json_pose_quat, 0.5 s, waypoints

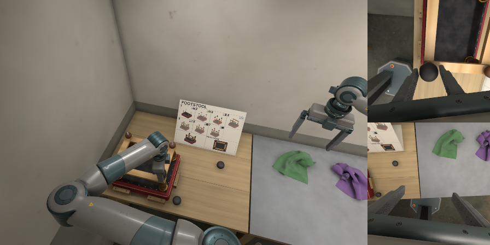R 603 32 516, 0 0 -100, 0 -100 0, 128. L 331 568 255, 0 0 -100, 92 40 0, 57. Base. Camera -44 301 1176, 59 25 -76, 42 -91 3
{"right": {"position": [0.603, 0.032, 0.516], "rotation": [0.001, 1.000, 0.000, -0.001], "gripper": 0.128}, "left": {"position": [0.331, 0.568, 0.255], "rotation": [0.001, 0.548, 0.836, -0.001], "gripper": 0.057}, "base": [0.000, 0.000, 0.000]}

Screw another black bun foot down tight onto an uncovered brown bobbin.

{"left": {"position": [0.332, 0.568, 0.255], "rotation": [0.000, 0.726, 0.688, -0.002], "gripper": 0.038}}
